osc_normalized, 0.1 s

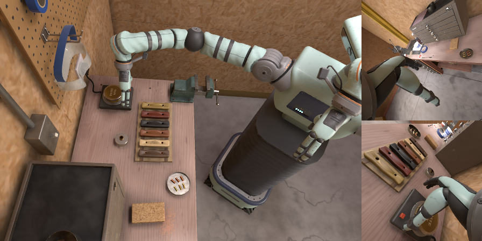R 410 -644 68, -11 -7 -99, 84 53 -14, 81, tips 13 -18 99, 18 96 100, 4 97 101. L 402 -55 374, 0 0 -100, -100 0 0, 81, tips 13 10 103, 18 -89 104, 3 -89 105. Camera 828 -218 915, -46 -19 -87, -56 82 11

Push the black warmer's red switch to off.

[0.002, -0.001, -0.051, 0.000, 0.000, 0.000, -1.00, 0.000, 0.000, 0.000, 0.000, 0.000, 0.000, 0.000, 0.000, 0.000, 0.000, 0.000, 0.000, 0.000, 0.000, 0.000, -1.00, 0.000, 0.000, 0.000, 0.000, 0.000, 0.000, 0.000, 0.000, 0.000]
